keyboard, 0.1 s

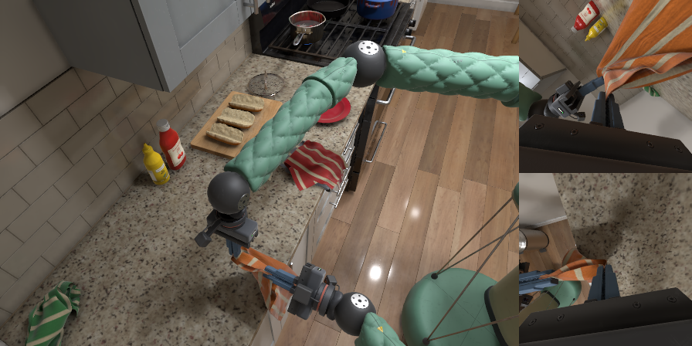R -124 756 388, -7 99 -12, -88 -1 48, 2. L -39 765 331, -88 0 48, -38 61 -70, 3. Base. Camera 1366, -6 76 64, 100 8 0

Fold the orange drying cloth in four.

R> d3 r15 w7 x2 L> d3 r15 w6 k2 j1 x2
